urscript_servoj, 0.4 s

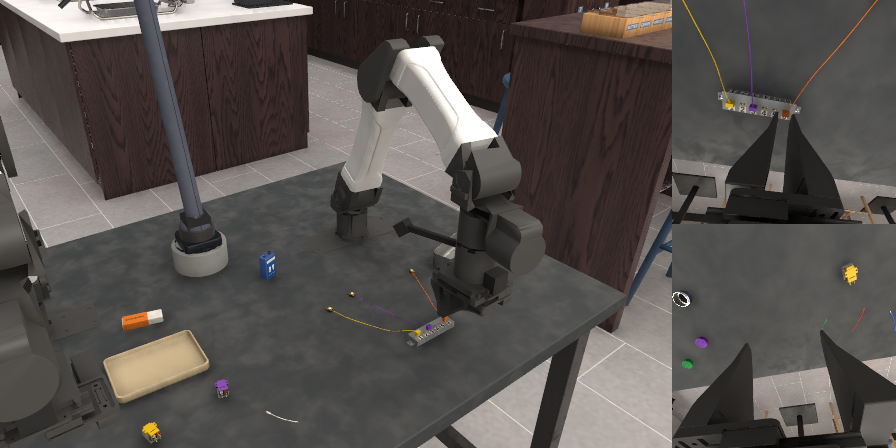R joints 1 25 74 82 90 -3, 397 -296 121, -1 0 -100, -7 100 0, 75. L joints 5 23 96 60 90 10, 383 264 35, 1 0 -100, -8 100 0, 14. Camera 892 -250 575, -75 46 -48, 52 85 0
servoj([0.0180, 0.4403, 1.2882, 1.4244, 1.5702, -0.0475]) # right
rq_move(0) # right
servoj([0.0887, 0.4068, 1.6782, 1.0511, 1.5720, 0.1700]) # left
rq_move(208) # left

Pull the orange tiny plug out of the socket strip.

servoj([0.0888, 0.4141, 1.6936, 1.0356, 1.5720, 0.1701]) # left
